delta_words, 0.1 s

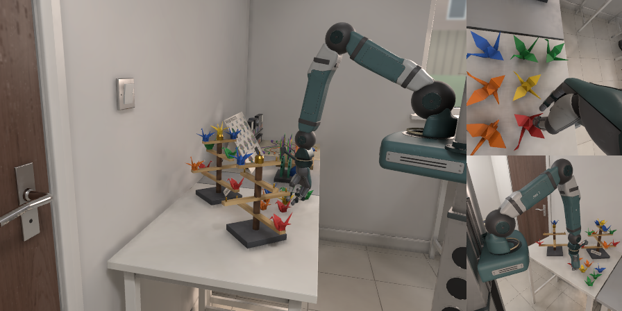R 232 466 1263, -52 80 -31, 69 60 40, 7, tips 15 31 124, 15 62 126, 6 43 74. Base. Camera 506, 1 23 97, 100 -3 0

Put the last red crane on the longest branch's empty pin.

R left 6 down 10 near 5 ccw 1 open 1i500500500m500500500 B500500500
